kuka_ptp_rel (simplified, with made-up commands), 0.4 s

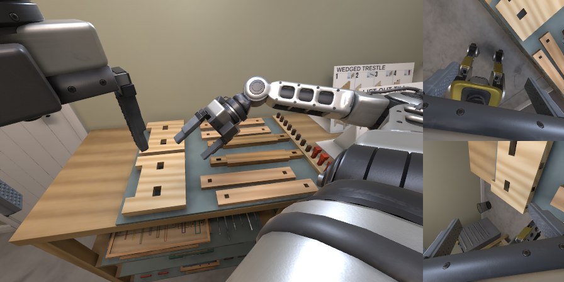R joints -22 83 20 124 126 -54 27, 362 -222 183, 24 79 -57, -5 -58 -81, 110. L joints 126 11 -84 102 -52 94 -85, 279 -29 333, 0 0 -100, 0 -100 0, 110. Torso joints 458. Base. Camera 104 -56 461, 57 -51 -64, -66 -75 0

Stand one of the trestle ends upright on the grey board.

R: PTP_REL {A1 -13.57, A2 -8.23, A3 7.36, A4 0.84, A5 0.37, A6 10.95, A7 0.43}
L: PTP_REL {A1 0.06, A2 -0.02, A3 0.06, A4 -0.17, A5 0.08, A6 0.14, A7 -0.08}
SET_torso({t1 -1.0})
